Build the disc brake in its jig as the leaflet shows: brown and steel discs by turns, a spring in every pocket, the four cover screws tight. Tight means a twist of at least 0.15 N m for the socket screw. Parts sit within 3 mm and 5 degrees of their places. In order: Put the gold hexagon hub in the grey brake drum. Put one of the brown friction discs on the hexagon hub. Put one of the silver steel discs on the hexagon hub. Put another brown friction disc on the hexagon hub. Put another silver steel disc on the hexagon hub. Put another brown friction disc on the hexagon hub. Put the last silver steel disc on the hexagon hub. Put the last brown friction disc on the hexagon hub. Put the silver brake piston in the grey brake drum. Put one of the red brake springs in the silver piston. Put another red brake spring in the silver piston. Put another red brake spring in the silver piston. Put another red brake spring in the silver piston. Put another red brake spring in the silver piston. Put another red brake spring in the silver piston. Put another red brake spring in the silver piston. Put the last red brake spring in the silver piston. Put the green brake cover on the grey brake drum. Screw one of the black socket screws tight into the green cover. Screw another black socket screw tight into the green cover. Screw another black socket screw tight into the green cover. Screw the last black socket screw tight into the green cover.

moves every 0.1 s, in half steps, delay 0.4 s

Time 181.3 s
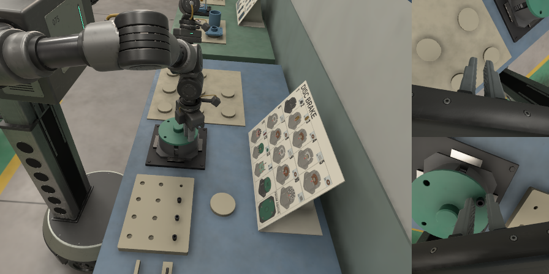C544 R498671425500600500559500419019e476564381 L492648507498590456425469441012e466576592

R500500500500372500500
R500500500500372500500e501506496
R500498500500380500481
R498500499500420500500
hold
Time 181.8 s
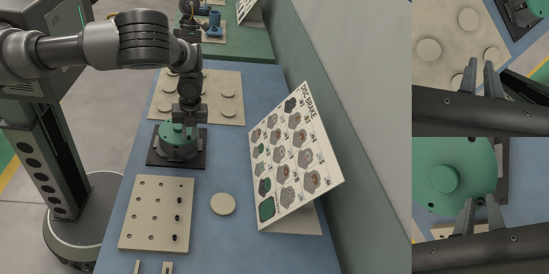C544 R498671425500600500599500517019e476564381 L492648508498590456425469441012e466575592

R500500500500494500500
hold
hold
R498500499500550500500
R498500499500600500500
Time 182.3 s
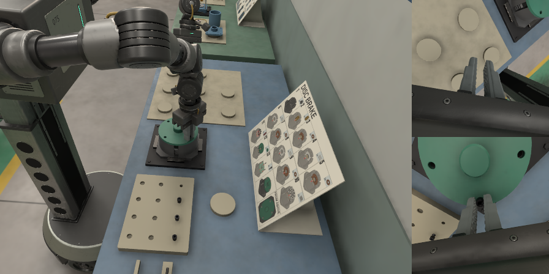C544 R499671425500600500566500575012e476563381 L492648508498590456425469441012e466575592

R498500499502626501500
R498500499502626501500
R498500499500630500500
R500500500500630500500
R500500500500630500500
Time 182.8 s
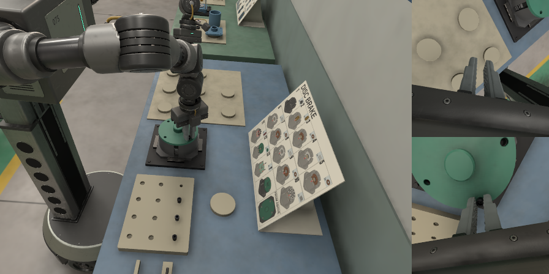C544 R499671425500600500591500541012e476565379 L492648508498590456425469441012e466575592

R500500500500628500500e502522491
R500500500500628500500
R500500500500628500500
R500500500500628500500
R498500499500630500500e500504497
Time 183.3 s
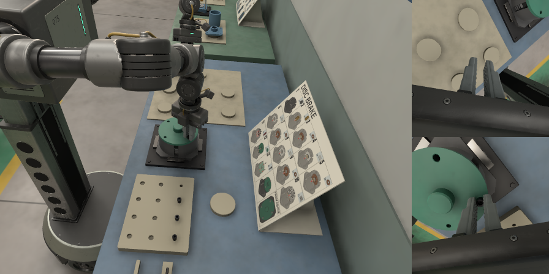C544 R498671425500600500577500437012e477572375 L492648508498590456425469441012e466575592

R498500499500628500500e500500500
R498500499500628500500e499490502
R498500499500628500500e500498500
R498500499500628500500e500502500
R498500499500630500500e500498500
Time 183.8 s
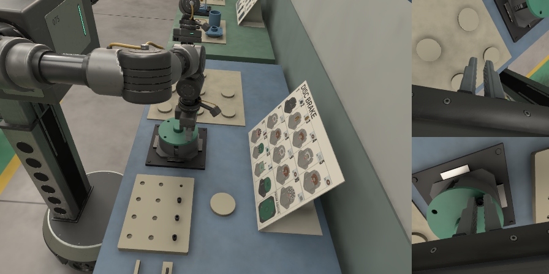C544 R498671425500600500478500403012e477577373 L492648507498590456425469441012e466575592

R498500499500630500500
R498500499500628500500e500500500
R498500499502628501500e500500500
R498500499500628500500
R498500499500630500500e500498500
